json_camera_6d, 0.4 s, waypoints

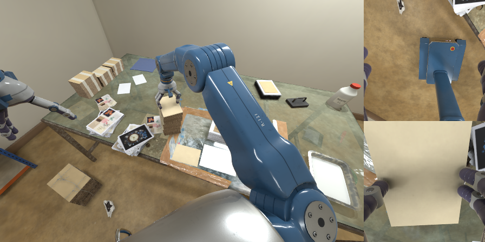R -74 -99 770, -1 63 78, -94 25 -22, 84, tips 0 -53 146, 12 49 147, -12 49 147. L -408 9 402, -1 63 77, 90 -33 28, 126, tips 0 75 145, 12 -74 147, -12 -74 147. Camera 768, 1 -63 -78
{"right": {"position": [-0.074, -0.099, 0.770], "rotation": [0.338, 0.732, -0.591, -0.941, 0.254, -0.223], "gripper": 0.084, "thumb": [0.000, -0.053, 0.146], "index": [0.012, 0.049, 0.147], "middle": [-0.012, 0.049, 0.147]}, "left": {"position": [-0.408, 0.009, 0.402], "rotation": [-0.434, -0.700, 0.567, 0.901, -0.332, 0.279], "gripper": 0.126, "thumb": [0.000, 0.075, 0.145], "index": [0.012, -0.074, 0.147], "middle": [-0.012, -0.074, 0.147]}}

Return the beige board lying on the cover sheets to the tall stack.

{"right": {"position": [-0.074, -0.099, 0.770], "rotation": [0.338, 0.733, -0.590, -0.941, 0.256, -0.222], "gripper": 0.095, "thumb": [0.000, -0.058, 0.146], "index": [0.012, 0.054, 0.147], "middle": [-0.012, 0.054, 0.147]}, "left": {"position": [-0.408, 0.009, 0.402], "rotation": [-0.434, -0.701, 0.566, 0.901, -0.332, 0.279], "gripper": 0.126, "thumb": [0.000, 0.075, 0.145], "index": [0.012, -0.074, 0.147], "middle": [-0.012, -0.074, 0.147]}}
